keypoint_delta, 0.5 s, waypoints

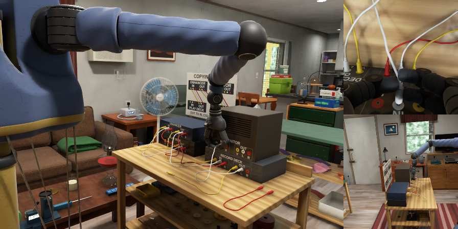R 240 404 1318, 10 99 9, -66 0 75, 0, tips 0 -13 158, 15 4 159, -15 13 159. Base. Camera 1319, 1 18 98, 100 -3 0

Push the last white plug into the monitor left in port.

R507498507500499499500499499t500512493i500491495m500490496 B500500500
